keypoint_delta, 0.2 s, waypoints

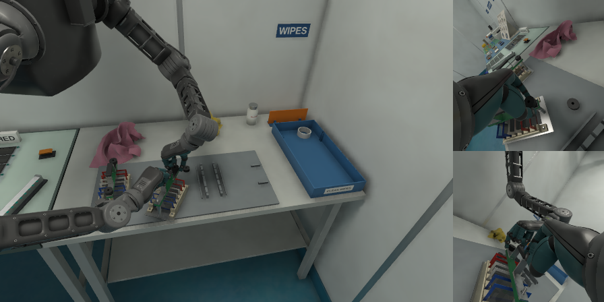R -176 639 619, 34 70 63, 33 -71 62, 0, tips 21 44 81, 16 52 126, 6 44 74, -10 40 66. L -152 668 713, 0 100 1, 100 0 -7, 15, tips 15 -27 125, 15 -69 125, 6 -45 63, -10 -43 56. Base. Camera 1568, 3 63 77, 100 -5 0

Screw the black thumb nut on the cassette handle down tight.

R500507502500503498500503498t500500500i502490496m500500501r500500500 L500500500504500500495500500t500500500i500500500m500501501r500501501 B500500500
